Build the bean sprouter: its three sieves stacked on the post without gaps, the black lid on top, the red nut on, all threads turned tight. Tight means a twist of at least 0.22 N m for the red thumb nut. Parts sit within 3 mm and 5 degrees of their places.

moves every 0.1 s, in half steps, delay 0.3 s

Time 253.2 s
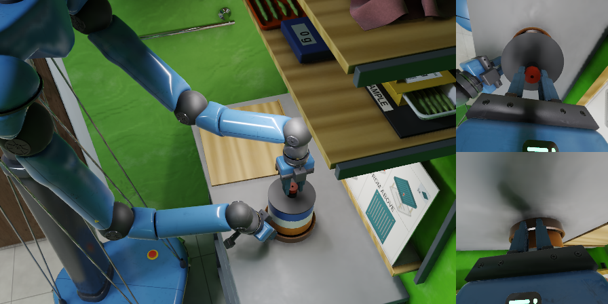C547 R518806446539586533434500576019e416751422 L534771460500600500600500509030e463722496

L501504502500610500500
L501504502500610500500
L501504502500608500500
L503504501500604500500
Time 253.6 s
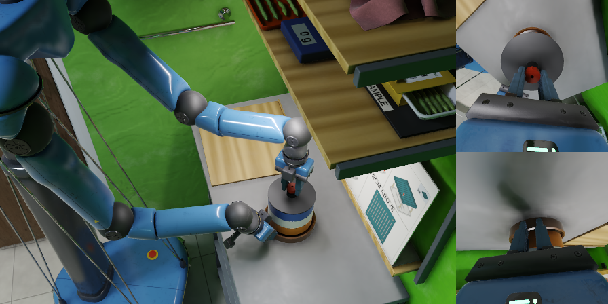C547 R518806446539586533434501576020e416751422 L534771460500600500575500433030e463722496

L503504501500590500500
L503504501500570500512
L502504499500540500500
L502504499500514500500
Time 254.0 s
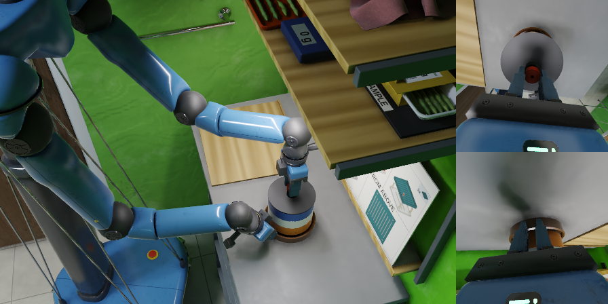C547 R518806446539586533435501576020e416751422 L533771460500600500513500401030e463722496

hold
L504502499
hold
hold
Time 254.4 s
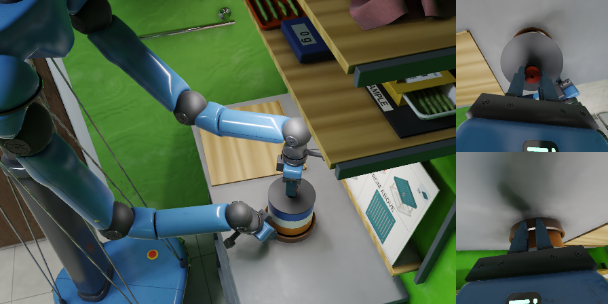C547 R518806446539586533435501576020e416751422 L533771460500600500479500402042e463723496

hold
hold
hold
L506504500
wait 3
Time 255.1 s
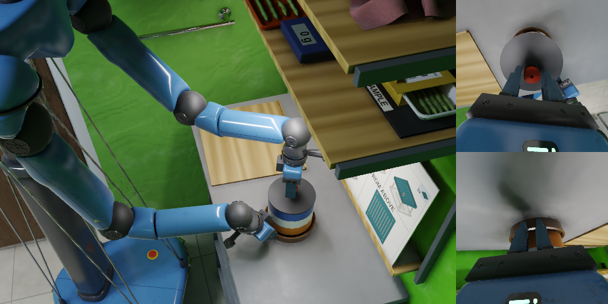C547 R518806446539586533435501576020e416751422 L533771460500600500480500402042e463722496

L503502501500472500500
L504502501500442500500
L504502499500418500500
L504502499500402500500
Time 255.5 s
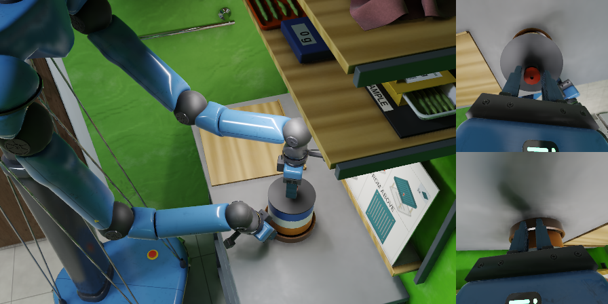C547 R518806446539586533435501576020e416751422 L534771460500600500482500402042e463722496

L504502499500396500500
L504502501500394500500
L504502501500394500500
L504502501500396500500
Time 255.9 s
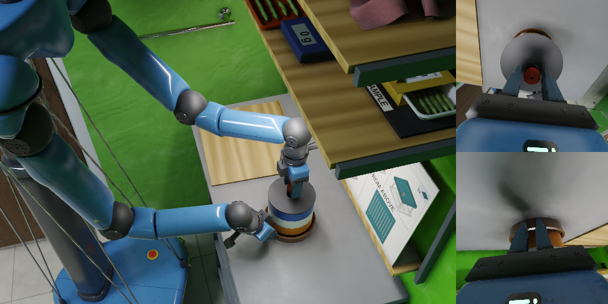C547 R518806446539586533435501576020e416751422 L534771460500600500546500411042e463722496

L504502499498396501500
L504502499498394501500
L504502501500394500500
L504502501501394502500
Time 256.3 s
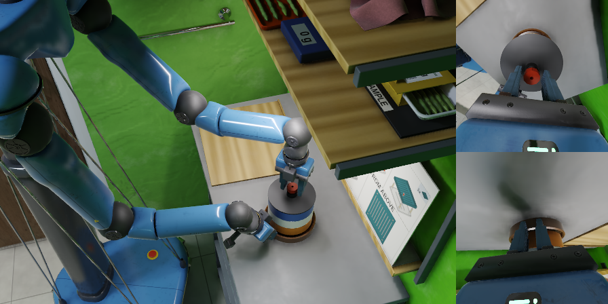C547 R518806446539586533435501576020e416751422 L534771460500600500592500462042e463722496

L504502499501394502500
L504502499500394500500
L504502499500394500500
L504502499500394500500
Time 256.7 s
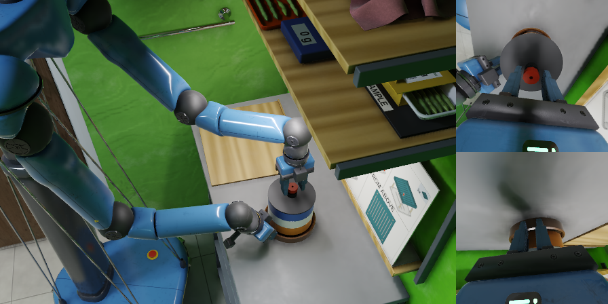C547 R518806446539586533435501576020e416751422 L534771460500600500587500549042e464722496

L504502501500394500500
L504502501500394500500
L504502501498394501500
L504502499498396501500
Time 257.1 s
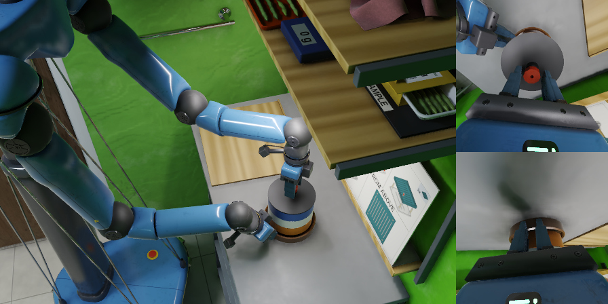C547 R518806446539586533435501576020e416751422 L534771460500600500525500597042e464721496

L504502499500394500500
L504502499500394500500
L504502499500394500500
L504502501500398500460
